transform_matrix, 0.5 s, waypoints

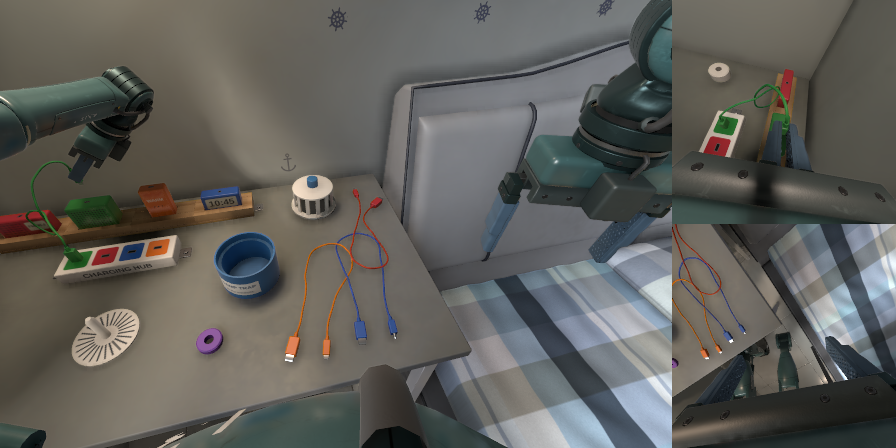R 370 -193 996, 0 0 -100, 0 -100 0, 110. L 531 578 913, -26 68 -68, 93 36 0, 8. Base. Camera 111 11 1249, 71 10 -69, 14 -99 0
right matrix: 1.000 0.000 0.000 0.370 0.000 -1.000 0.000 -0.193 0.000 0.000 -1.000 0.996; gripper: 0.110
left matrix: -0.242 0.935 -0.260 0.531 0.639 0.355 0.682 0.578 0.730 -0.001 -0.683 0.913; gripper: 0.008
base: 0.000 0.000 0.000

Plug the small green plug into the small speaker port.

right matrix: 1.000 0.000 0.000 0.369 0.000 -1.000 0.000 -0.193 0.000 0.000 -1.000 0.996
left matrix: -0.237 0.936 -0.259 0.530 0.636 0.351 0.687 0.586 0.734 -0.002 -0.679 0.911; gripper: 0.000
base: -0.001 0.001 0.001
